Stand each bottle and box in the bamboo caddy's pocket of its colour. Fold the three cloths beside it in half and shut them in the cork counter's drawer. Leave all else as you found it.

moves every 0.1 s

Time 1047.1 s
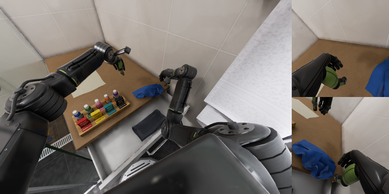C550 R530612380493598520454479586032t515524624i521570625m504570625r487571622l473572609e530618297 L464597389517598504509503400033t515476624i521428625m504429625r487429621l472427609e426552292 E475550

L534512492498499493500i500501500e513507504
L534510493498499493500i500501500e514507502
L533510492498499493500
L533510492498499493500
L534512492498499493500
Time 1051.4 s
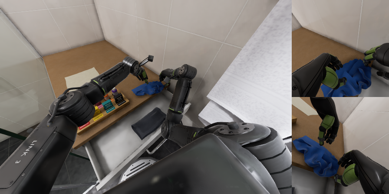C550 R530612380493598520454479586032t515524624i521570625m504570625r487571622l473572609e529618298 L502609382541591497512491401033t515477624i521429625m504429625r487429621l472427609e443561293 E475550

R499504499e501505500 L499504498
R499503499e500505500 L499504498
R500504498e500505501 L499504498
R500504498e500505501 L499504499
R499504499e500505501 L499503499
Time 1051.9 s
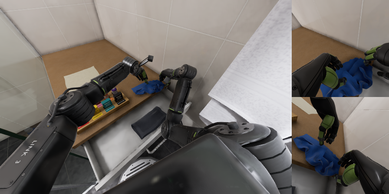C550 R530612380493598520454479586032t515524624i521570625m504570625r487571622l473572609e529618298 L501610382541591497512491401033t515477624i521429625m504429625r487429621l472427609e443561293 E475550

R499503499e500505501 L500503498
R500503499e500505501 L500504498
R500503499e501505500 L499504498
R500504499e501505500 L500504498
R499504499e500505500 L500503498
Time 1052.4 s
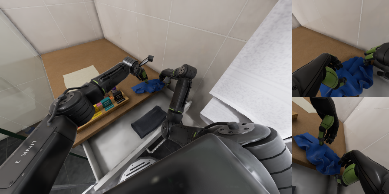C550 R530612380493598520454479586032t515524624i521570625m504570625r487571622l473572609e530618298 L502609382541591497512491401033t515477624i521429625m504429625r487429621l472427609e443561294 E475550

R499504498e500505500 L500503498
R499503498e500504500 L499503499
R500503499e500504501 L499503499
R500503499e500504501 L500503498
R500502499e500504501 L500503498
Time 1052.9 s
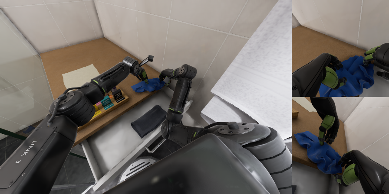C550 R530612380493598520454479586032t515524624i521570625m504570625r487571622l473572609e529618298 L502609382541591497512491401033t515477624i521429625m504429625r487429621l472427609e443561294 E475550

R500502499e501503501 L499502498
R500502499e501503500 L499502498
R499502499e500503500 L499502498
R499502499e500503500 L499502499
Re500503501 L500501499
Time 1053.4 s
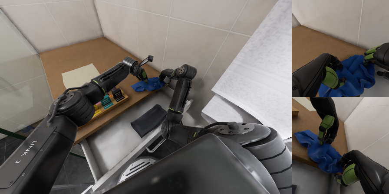C550 R530612381493598520454479586032t515524624i521570625m504570625r487571622l473572609e529618298 L501610382541591497512491401033t515477624i521429625m504429625r487429621l472427609e443561294 E475550

R500501498 L500501498
R500502498 L500501498
R500504499 L499502500
R499504499
R499504498e500504500 L500500499e499502500
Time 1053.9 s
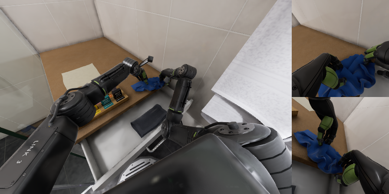C550 R530612381493598521454478586032t515524624i521570625m504570625r487571622l473572609e529618298 L501610382542591497512491401033t515477624i521429625m504429625r487429621l472427609e443562294 E475550

hold
R499499500500500500500 L499501500
hold
R500500499
hold
hold
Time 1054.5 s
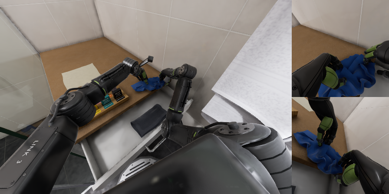C550 R530611382493597521454478586032t515524624i521570625m504570625r487571622l473572609e530618299 L502610382541591497512491401033t515477624i521429625m504429625r487429621l472427609e444562294 E475550

R500499499500500500500
R500500500e510503499
R501502500e523507496
R500499500
hold
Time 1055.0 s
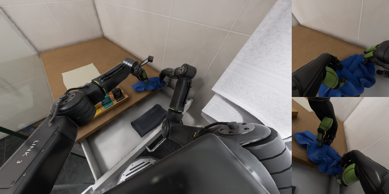C550 R530611382493598521454478586032t515524624i521570625m504570625r487571622l473572609e530618299 L502610383541591497512491401033t515477624i521429625m504429625r487429621l472427609e444562294 E475550

hold
R500499499 L500499499
hold
Rt500505500i500496500m500495500r500494499l500495500 Lt500495500i500504500m500505500r500505500l500505500
hold
Ri500496500m500495500r500494500l500495500 L500500499t500495500i500505500m500505500r500505500l500505500
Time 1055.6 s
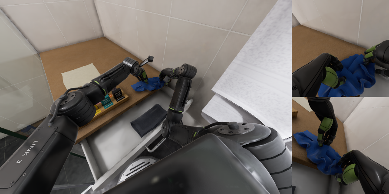C550 R530611382493597521454478586024t515528624i521567625m504566625r487565621l473568609e530618299 L502610382541591497512491401025t515473624i521433625m504433625r487433621l472431609e444562294 E475550

Rt500504500i500496500m500495500r500495500l500495500 Lt500496500i500505500m500505500r500505500l500505500
Rt500504500i500496500m500495500r500495500l500495500 L500500499t500496500i500504500m500505500r500505500l500506500
Ri500496500m500495500r500495500l500494500 Lt500496500i500505500m500505500r500505500l500506500
Rt500504500i500496500m500495500r500495500l500494500 Lt500496500i500505500m500505500r500505500l500506500
Rt500504500i500496500m500495500r501495500l500494500 Lt500496500i500505500m500505500r500505500l501506500
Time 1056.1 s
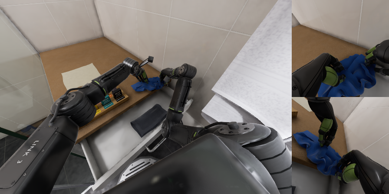C550 R530611382493597521454478586013t515532624i521562625m504559625r487559622l472560609e530618299 L502611382541591497512491401013t515468624i521439625m504440626r487440621l472439609e444562294 E475550

Rt500504500i500496500m500495500r501495500l500494500 Lt500496500i500505500m500505500r500505500l501506500
Rt500504500i500496500m500495500r500495500l500494500 Lt500495500i500505500m500505500r500505500l500506500
Rt500504500i500496500m500495500r500495500l500494500 Lt500495500i500505500m500506500r500505500l500506500
Rt500504500i500496500m500494500r500495500l500494500 Lt500495500i500505500m500506500r500505500l500506500
Rt499505500i500495500m500494500r500495500 Lt500495500i500506500m500506500r500505500
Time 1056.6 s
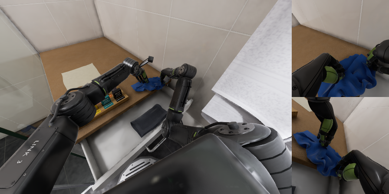C550 R530611382493597521454478586000t516539624i521555625m504550626r488550622l472550610e530618299 L502611382541591497512491401000t515460625i521447626m504449626r487449622l472449610e444562294 E475550

Rt499505500i500495500m500495500 Lt500495500i500506499m500505499r500505500
Rt500505500i500495500 Lt500494500i500505499
Rt500506500i500494499 Lt500493499
Ri500497499m500498499 Lt500493497i499505498m500502499r500501500
Rt501511496i499493498m501496498 Lt502483493i498510496m500505498
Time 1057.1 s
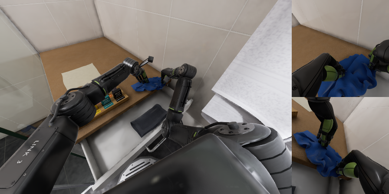C550 R530611382493597521454478586000t515541626i522550626m504548626r487547622l472549610e530618299 L502611382541591497512491401000t515458625i521449626m504452626r487453622l472451610e444562294 E475550

Rt503525490i498486494m501493496 Lt503472487i498516493m501508496
Rt504536483i497481491m501490494 Lt505466482i498520491m501510495
Rt505537482i497479490 Li499521490m501510494
Rt505535482
hold
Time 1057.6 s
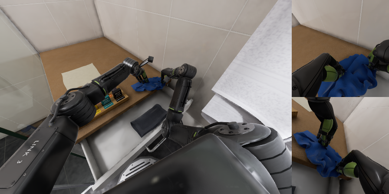C550 R530611382493597521454478586000t516546625i522552626m507547626r487547622l472549610e530618299 L502611382541591497512491401000t516455624i521448626m507453625r487453622l472451610e444562294 E475550

Rm498490494
Lm498509495
R500497499 L500497499
R500491499e500491500 L500490499e500491500
R500481499e500482499 L500482499e500483500
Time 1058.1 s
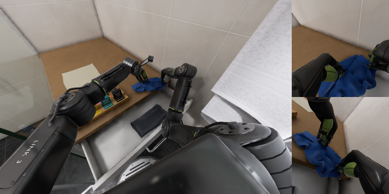C550 R530611381493598521454478586000t514548624i522551626m504547626r487547622l472549610e530619298 L502610382541591497512491401000t516455624i521448626m507453626r487453622l472451610e444563293 E475550

R499475498e500477500 L499476498e500478500
R499476498e500478500 L499476497e501478500
R499479498e500479499 L499479498e502480500
R499486499t501496500i499499499m500503499r500504500l500504500e500485498 L500486498e503486500
Rt501495500i500500499m500504500 Lt499498499i500504499m497498500r500496500l500496500
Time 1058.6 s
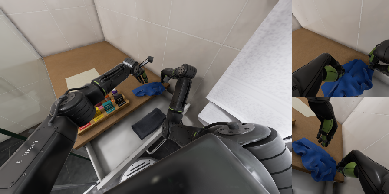C550 R530611381493597521454478586000t514547624i522552626m503548625r487548622l472549610e530618298 L502611382541591497512491401000t516455624i521448626m507453626r487453622l472451610e443562293 E475550

Ri500499500r500503500 Lt499500499i500502499m496497500
Rt500501498i500497499m500501500 Lt499502499i500501499m497497500
Rt500503498
R500498498i500497499m500499500 Lt500497499i500503499m500499500
Rm500499500 B500502497
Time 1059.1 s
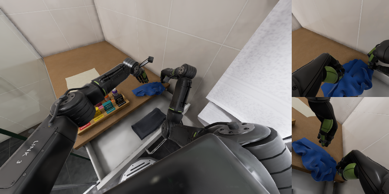C550 R530611381493598521454478586000t514543623i522552626m503550625r487551622l472553610e530618298 L502611382541591497512491401000t514457623i522448626m503449626r487449622l472447610e443562293 E475550

B502510485
Lm500501499 B506521468
B508528456
B508528457
B505521469
